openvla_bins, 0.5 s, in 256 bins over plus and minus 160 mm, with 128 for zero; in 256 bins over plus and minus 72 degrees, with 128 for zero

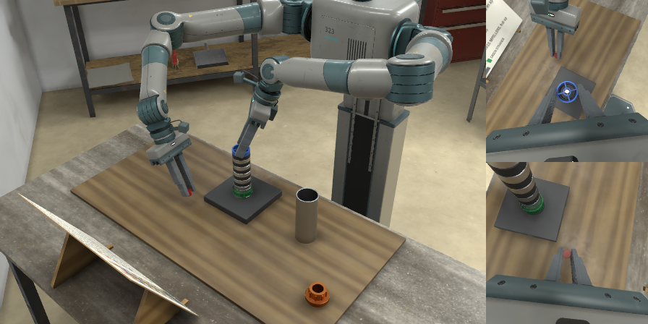R -163 82 1522, 34 87 34, -58 49 -65, 18. L -4 -43 1453, -36 74 57, 10 -58 81, 51. Base. Camera 1913, -4 -81 -58

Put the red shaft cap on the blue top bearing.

128 127 127 128 128 127 19 128 128 128 128 128 128 82 128 128 128
